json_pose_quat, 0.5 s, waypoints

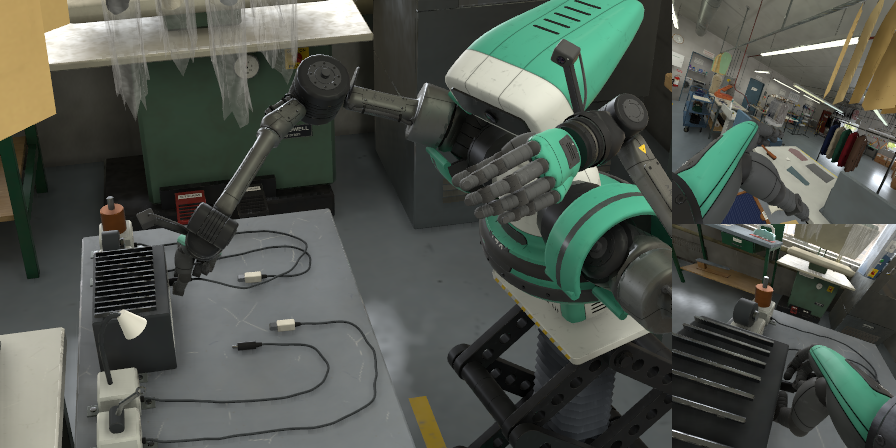R 624 -257 39, 33 -10 -94, -29 -96 0, 8, tips 17 30 107, 18 64 108, 6 43 73, -10 40 64, -21 39 59. L 393 361 502, 92 -19 -34, -33 -85 -41, 96, tips 15 12 123, 21 -106 124, 4 -106 125, -13 -107 122, -28 -104 102. Base. Camera 880 1283 1076, -29 -81 -51, -93 35 -3
{"right": {"position": [0.624, -0.257, 0.039], "rotation": [0.024, 0.975, -0.143, 0.171], "gripper": 0.008, "thumb": [0.017, 0.030, 0.107], "index": [0.018, 0.064, 0.108], "middle": [0.006, 0.043, 0.073], "ring": [-0.010, 0.040, 0.064], "little": [-0.021, 0.039, 0.059]}, "left": {"position": [0.393, 0.361, 0.502], "rotation": [0.070, -0.774, 0.264, -0.571], "gripper": 0.096, "thumb": [0.015, 0.012, 0.123], "index": [0.021, -0.106, 0.124], "middle": [0.004, -0.106, 0.125], "ring": [-0.013, -0.107, 0.122], "little": [-0.028, -0.104, 0.102]}, "base": [0.000, 0.000, 0.000]}

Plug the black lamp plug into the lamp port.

{"right": {"position": [0.613, -0.244, 0.068], "rotation": [0.026, 0.974, -0.143, 0.172], "gripper": 0.014, "thumb": [0.017, 0.027, 0.107], "index": [0.018, 0.067, 0.108], "middle": [0.006, 0.043, 0.074], "ring": [-0.010, 0.040, 0.066], "little": [-0.021, 0.039, 0.060]}, "left": {"position": [0.393, 0.360, 0.502]}}
